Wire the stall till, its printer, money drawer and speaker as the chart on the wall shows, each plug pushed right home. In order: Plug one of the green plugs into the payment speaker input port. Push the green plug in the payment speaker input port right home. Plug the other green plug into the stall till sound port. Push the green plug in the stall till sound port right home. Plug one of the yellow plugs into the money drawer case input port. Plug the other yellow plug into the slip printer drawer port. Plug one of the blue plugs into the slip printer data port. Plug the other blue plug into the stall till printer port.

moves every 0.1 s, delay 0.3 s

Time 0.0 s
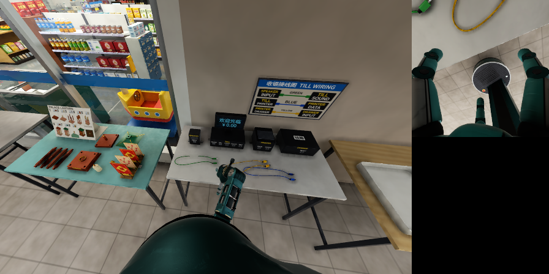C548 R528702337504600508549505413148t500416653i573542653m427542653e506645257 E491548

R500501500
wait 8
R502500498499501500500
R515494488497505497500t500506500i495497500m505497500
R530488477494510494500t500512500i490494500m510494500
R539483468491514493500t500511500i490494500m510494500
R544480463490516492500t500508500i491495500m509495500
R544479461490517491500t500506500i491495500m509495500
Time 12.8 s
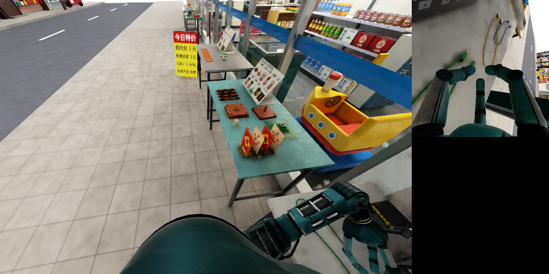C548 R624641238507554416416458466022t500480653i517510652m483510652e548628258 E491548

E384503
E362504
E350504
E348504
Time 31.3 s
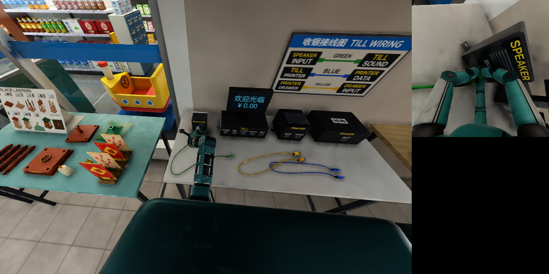C550 R489653385507548587588456517008t500488652i510506651m488507651e493633274 E415550

R498493486t500497500i503502500m498501500
R498490480i502501500m498501499
R498491478t500497501i503501501m498501501
R499494482t500497501i503502502
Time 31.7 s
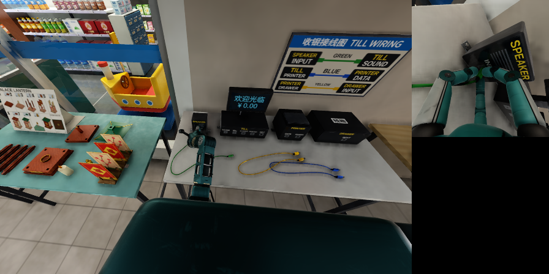C550 R489652384507549587588457518013t500486651i511507650m486508651e493633273 E415550

R500496488
R500499495i502501501
Rt500499500i502501500
hold
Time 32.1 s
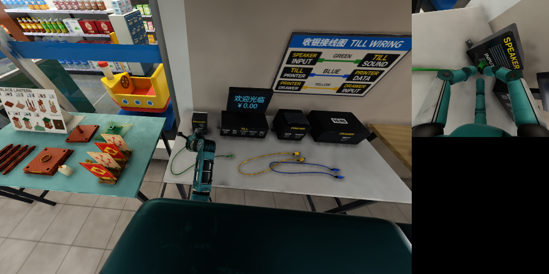C550 R488648376507549587588456517019t500482652i514508651m484509652e492637268 E415550

hold
R505491488499506500500
R511483477499513500500m499500500
R518491474498521500500
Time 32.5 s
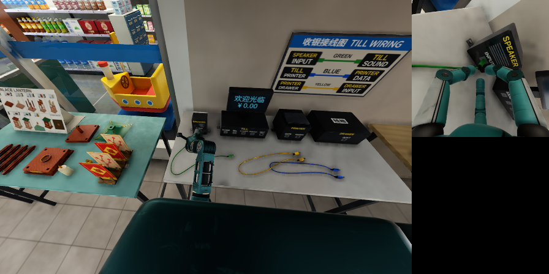C550 R488647374507549587588456517022t500481653i517510652m483510652e492637266 E415550

R525503476498528501500
R528509477498531501500
R529510477498531501500
R529510477498531501500
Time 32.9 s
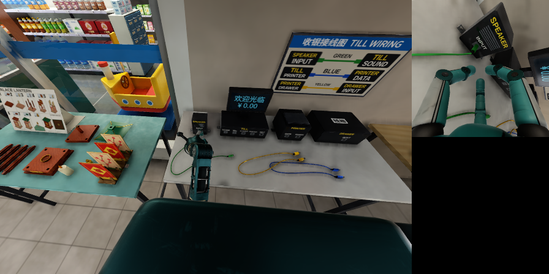C550 R495643365527551582590457497023t500480653i517510652m483510652e490640262 E415550

R529511476499531501500
R528511476499531500500
R527511476499530500500
R524510479500527500500
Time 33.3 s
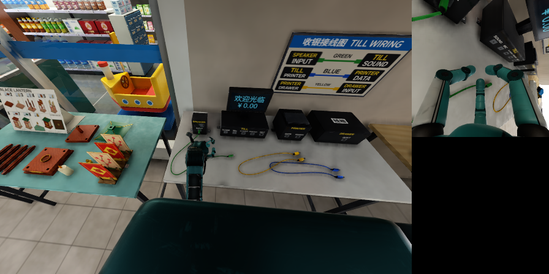C550 R509647354559554560580458458023t500480653i517510652m483510652e487642255 E415550

R520509482500522500500
R513506487500515500500
R508504492500510500500
hold
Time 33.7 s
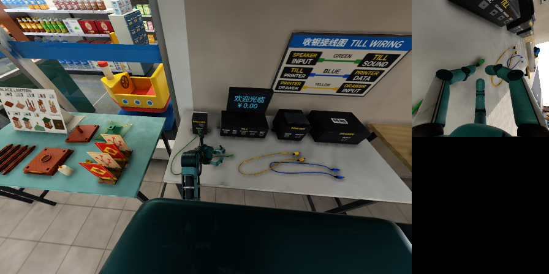C550 R520652343579554530556458429023t500480653i517510652m483510652e486642254 E415550

R501501499
hold
hold
R509503510
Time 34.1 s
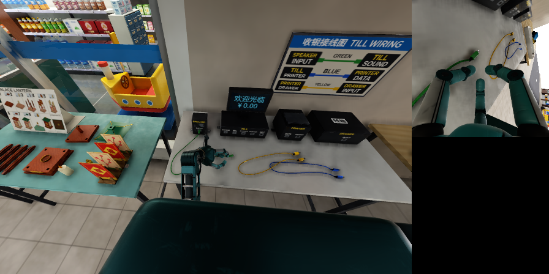C550 R524653340582554520547458422023t500480653i517510652m483510652e486642255 E415550

R518505520
R520507520500501501500
R516509516
R510511509
R506511503t500502500i498499500m502499500
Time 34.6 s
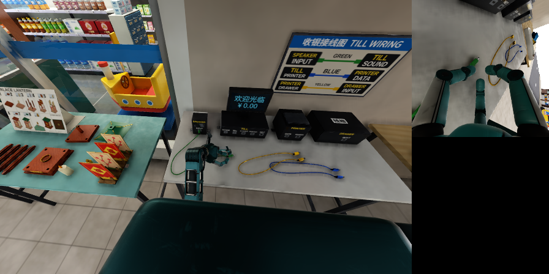C550 R529654345582554520547458422023t500480653i517510652m483510652e487641258 E415550

R502508500t500503499i497498499m503498499
R501506500t500506498i493496497m507496497
Rt500503500i497498500m503498500
R500504500t500501500i499500500m501500500
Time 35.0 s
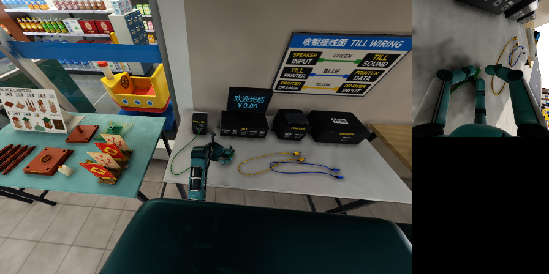C550 R533658349581555519546458422021t500481653i516509652m484510652e489640262 E415550

Rt500503498i497498498m504498498
Rt500504498i495497497m505497497
R500502500t500502499i498499499m503498499
R500503500t500501500m501499500
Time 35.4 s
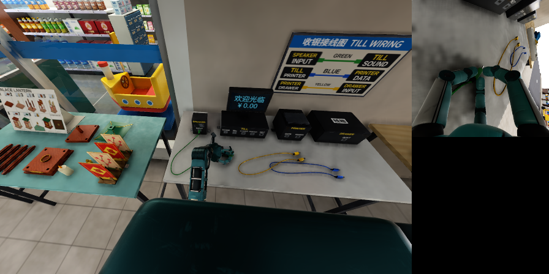C550 R533659349581555519547458422013t500485652i513507651m487507651e489640261 E415550

R500505500
R500506500m502499499
Rt500502499i499500500m503498498
Rt500503499i498499499m504497498
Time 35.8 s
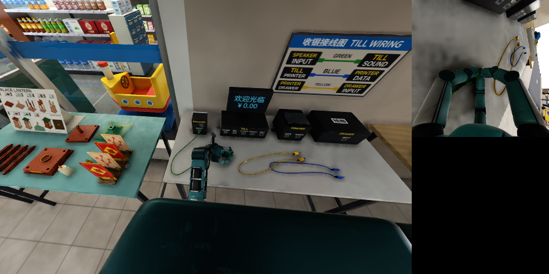C550 R533659349581555520547458422009t500486651i510506649m488507651e489640261 E415550

R500506500t500504498i497498498m505497497
Rt500505498i496498498m506496497
Ri496498498m507496496
R500506500t500505498
hold
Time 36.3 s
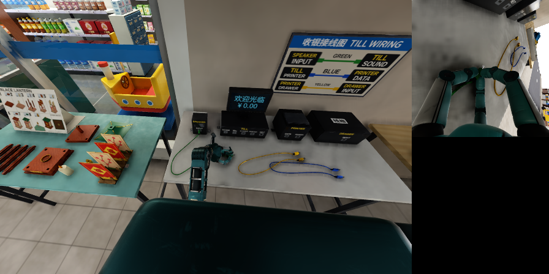C550 R533659349582554520547458422007t500486651i508505649m489507650e489640261 E415550

R500505500m507496497
R500502500
R500497500
R500491500
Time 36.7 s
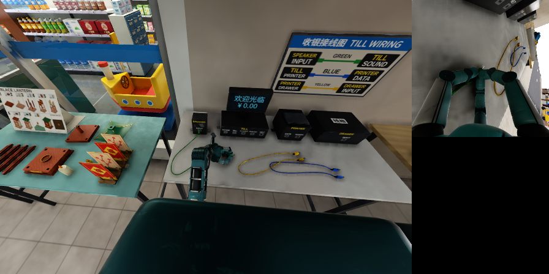C550 R533659349581555520547458422004t500487651i505503647m489506650e489640261 E415550

R500486500i501500501m506496497
R500485500t500503499i504502503m502498499
R500486500t500502500i505503504m501499500
R500492500i504502502
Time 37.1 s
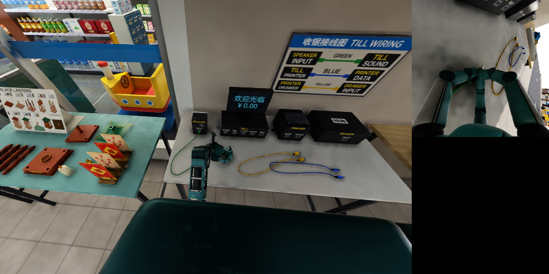C550 R533657349581555519547458422004t500486651i505503647m489506651e489640261 E415550

Rt500503499i501501501m503498499
hold
hold
R500495507499489500500
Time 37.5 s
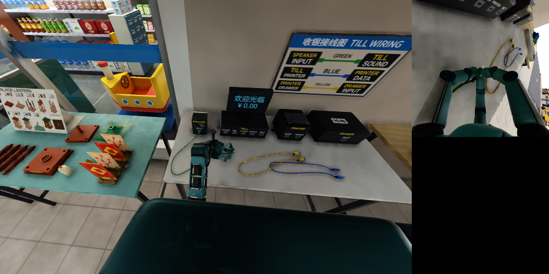C550 R533652349581555519547458422009t500486652i509505650m488507652e489639263 E415550

R500490514498477500500
R500493516498470501500t500504499i499499500m505497498
R499498517498467501500
R499500518499466500500t500505498i498499499m506497497
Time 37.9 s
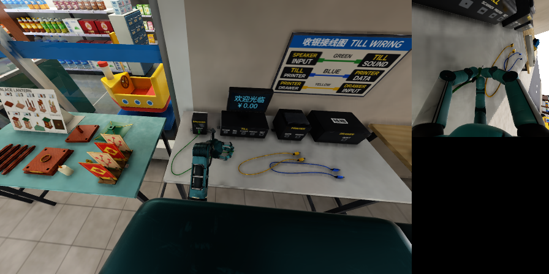C550 R533650351579555528555458428009t500486652i509505650m488507652e490639263 E415550

R499501518500465500500i497498498m507496496
R499502517500465500500t500506497i497498498m508495496
R499502516501466501500t500507496i496498497m509495495
R499501514501468501500t500508496i496498498m510494495
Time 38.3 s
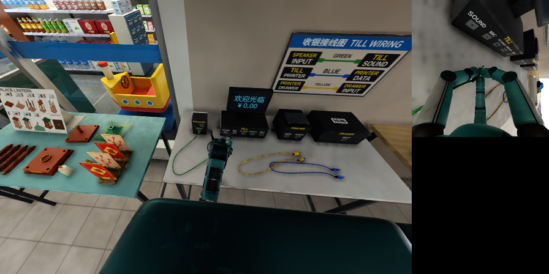C550 R531649360556557561583457464007t500487652i507504650m488507652e496639262 E415550

R499501513501472501500
R500503514501480501500
R500506514501489500500
R500505509501495500500
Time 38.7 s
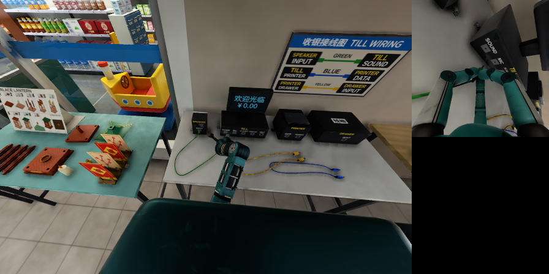C550 R530649367520556580590458507003t500487652i504502647m489506651e505635266 E415550

hold
hold
R500501500
R500501502
